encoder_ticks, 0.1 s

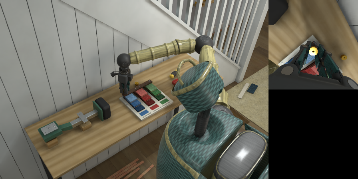R joints 107 50 72 110 -81 -82 -147, 703 -218 91, 0 0 -100, 42 -91 0, 24. Torso joints 580. Camera -238 686 1289, 51 -53 -68, -72 -69 1
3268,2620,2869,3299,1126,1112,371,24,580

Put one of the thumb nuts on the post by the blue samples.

3262,2623,2869,3303,1119,1115,373,0,580
